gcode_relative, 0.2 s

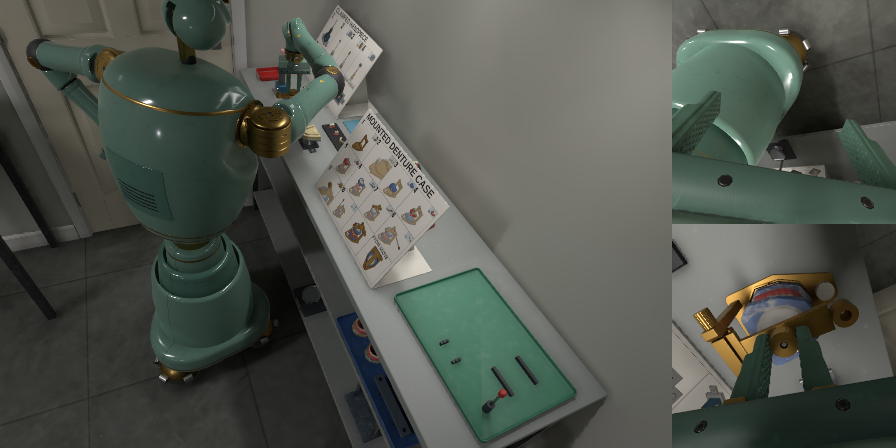R 582 -20 956, 1 -1 -100, -59 81 -1, 24. L 113 339 650, -8 -26 -96, 96 24 -15, 110. Base. Camera -638 -720 1744, 65 24 -72, 45 -88 11

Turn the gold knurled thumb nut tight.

T1 G91 G1 X0.0 Y0.0 Z0.0 A-0.2 B-0.1 C-0.2 S0.4
